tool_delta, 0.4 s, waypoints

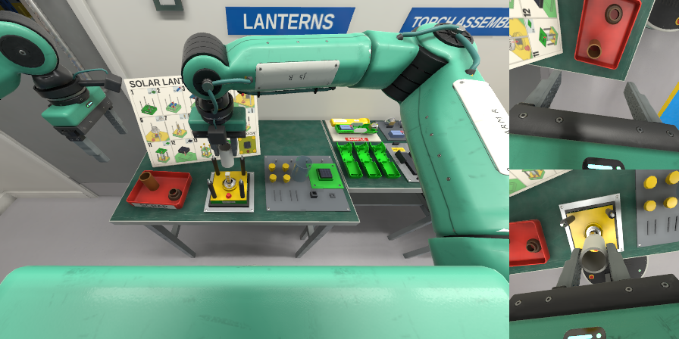R -74 317 309, 0 99 12, 100 0 1, 35. L -359 297 317, 0 100 1, 1 1 -100, 90. Base. Head 0 52. Camera 513, 0 79 61, 100 0 0

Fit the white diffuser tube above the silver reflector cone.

R487494566501500500494 L501500500 B500500500
